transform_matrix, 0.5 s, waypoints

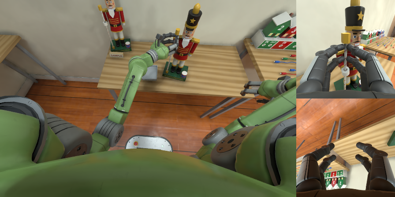R 373 -474 214, 35 -17 -92, 43 90 0, 54, tips 18 -35 147, 18 35 147, -18 35 147, -18 -35 147. L 613 -90 296, 75 -67 0, -67 -75 -2, 2, tips 18 9 146, 18 -9 146, -18 -9 147, -18 9 146. Base. Camera 93 4 677, 43 3 -90, 8 -100 0
right matrix: -0.830 0.434 0.351 0.373 0.400 0.901 -0.168 -0.474 -0.390 0.001 -0.921 0.214; gripper: 0.054; thumb: 0.018 -0.035 0.147; index: 0.018 0.035 0.147; middle: -0.018 0.035 0.147; ring: -0.018 -0.035 0.147
left matrix: -0.019 -0.665 0.746 0.613 -0.015 -0.746 -0.666 -0.090 1.000 -0.024 0.005 0.296; gripper: 0.002; thumb: 0.018 0.009 0.146; index: 0.018 -0.009 0.146; middle: -0.018 -0.009 0.147; ring: -0.018 0.009 0.146
base: 0.000 0.000 0.000

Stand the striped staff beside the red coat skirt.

right matrix: -0.830 0.434 0.350 0.373 0.400 0.901 -0.168 -0.473 -0.388 0.000 -0.921 0.214; gripper: 0.055; thumb: 0.018 -0.036 0.147
left matrix: -0.020 -0.672 0.740 0.614 -0.007 -0.740 -0.672 -0.090 1.000 -0.018 0.010 0.292; gripper: 0.000; thumb: 0.018 -0.002 0.142; index: 0.018 0.007 0.138; middle: -0.018 0.007 0.139; ring: -0.018 -0.007 0.139
